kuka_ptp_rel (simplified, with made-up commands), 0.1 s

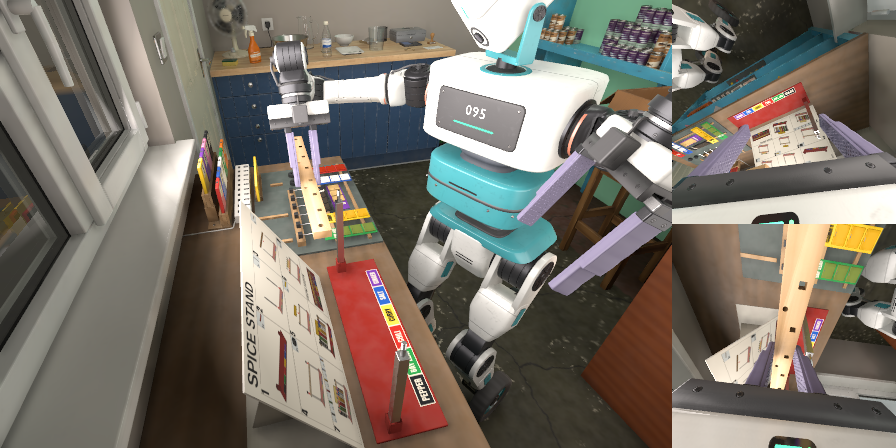R joints 77 53 -50 108 97 -97 -10, 462 -188 263, 17 37 -91, -90 43 1, 34. L joints 89 74 -46 117 110 -103 5, 390 292 345, 31 -29 -91, 70 71 1, 128. Torso joints 354. Base. Camera 826 418 664, -47 -65 -60, -80 60 -3

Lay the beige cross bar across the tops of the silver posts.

R: PTP_REL {A1 2.03, A2 -4.69, A3 -1.42, A4 -1.82, A5 -1.38, A6 -0.16, A7 2.53}
R: GRIP(1.4)
L: PTP_REL {A1 -0.34, A2 0.30, A3 -0.06, A4 0.34, A5 -0.08, A6 0.40, A7 -0.09}
SET_torso({t1 2.3})
